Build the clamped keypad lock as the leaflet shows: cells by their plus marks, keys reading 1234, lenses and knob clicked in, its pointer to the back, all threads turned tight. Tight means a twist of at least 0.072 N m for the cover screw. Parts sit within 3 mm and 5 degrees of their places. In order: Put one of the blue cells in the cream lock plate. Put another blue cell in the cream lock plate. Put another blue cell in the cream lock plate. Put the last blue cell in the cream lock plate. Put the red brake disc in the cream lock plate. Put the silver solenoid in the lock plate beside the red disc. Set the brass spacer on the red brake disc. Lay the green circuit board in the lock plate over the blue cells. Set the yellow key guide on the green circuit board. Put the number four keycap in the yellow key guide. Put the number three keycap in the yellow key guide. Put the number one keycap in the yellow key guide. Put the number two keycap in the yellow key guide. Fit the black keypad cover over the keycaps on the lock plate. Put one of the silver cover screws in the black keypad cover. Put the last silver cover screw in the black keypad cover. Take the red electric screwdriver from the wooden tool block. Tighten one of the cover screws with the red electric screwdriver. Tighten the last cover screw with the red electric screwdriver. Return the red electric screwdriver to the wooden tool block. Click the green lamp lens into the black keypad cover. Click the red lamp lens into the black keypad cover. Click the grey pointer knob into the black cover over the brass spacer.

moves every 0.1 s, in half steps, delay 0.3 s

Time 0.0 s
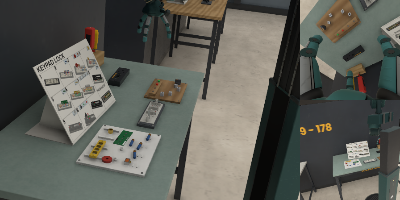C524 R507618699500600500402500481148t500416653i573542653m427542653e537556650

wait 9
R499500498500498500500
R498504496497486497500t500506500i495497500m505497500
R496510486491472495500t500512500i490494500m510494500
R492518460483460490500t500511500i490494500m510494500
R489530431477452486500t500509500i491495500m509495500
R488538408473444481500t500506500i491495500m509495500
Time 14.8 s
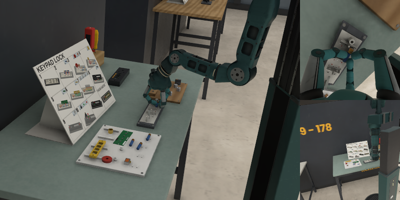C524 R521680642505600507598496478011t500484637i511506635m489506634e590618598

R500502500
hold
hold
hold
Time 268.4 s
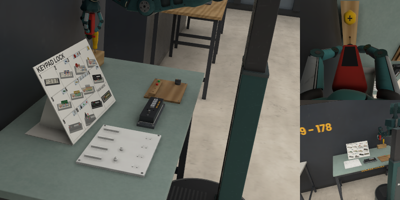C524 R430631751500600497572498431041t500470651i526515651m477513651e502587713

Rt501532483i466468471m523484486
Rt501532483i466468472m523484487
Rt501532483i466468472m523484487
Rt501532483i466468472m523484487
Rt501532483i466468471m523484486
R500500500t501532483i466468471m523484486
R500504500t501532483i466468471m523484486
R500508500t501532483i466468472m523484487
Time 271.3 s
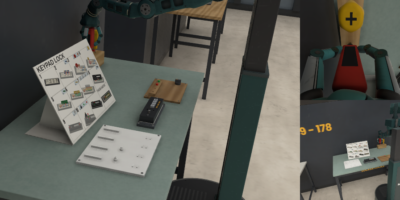C524 R430650752499600498572499431042t500470651i526515651m477514651e503590712

Rt500497499i502501499m497502499
Rt500491500i507504499m491505500
Rt500491502i508505501m491505501
Rt500495502i505503501
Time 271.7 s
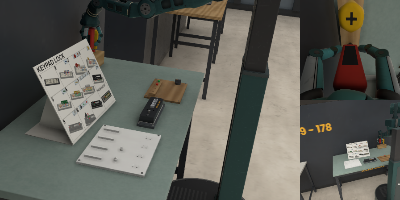C524 R430650752499600497572499431047t500467651i529517652m475515652e503590713

Rm496502501
hold
hold
R501492499
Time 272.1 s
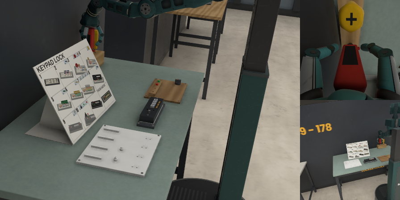C524 R430650752499600498572499431065t500458652i536521652m466519652e503590713

R501478499
R500450500
R500424500
R500410500
R500414500
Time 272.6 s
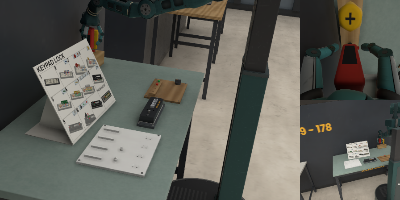C524 R430648751499600498572499431065t500459653i536521652m465520653e503591712

R500438500
R500466500
R500488500
hold
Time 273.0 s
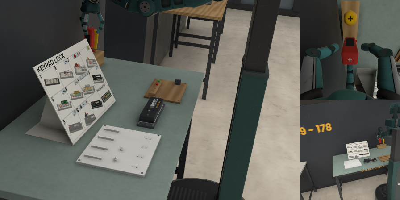C524 R430631751499600498572499431065t500459653i536521652m465520653e502587713

hold
hold
hold
Rt500497501i502501501m498501501
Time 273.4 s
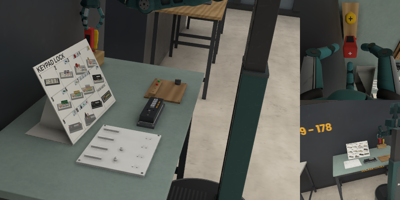C524 R430626752499600498572499431065t500459653i536521652m465520653e501585713

Rt500487503i511506503m489507503
Rt500472503i524514503m476514503
Rt500467500i532518500m468519499
Rt500472497i527516497m473516496
Rt500482496m483510496
Rt500490498m493504498
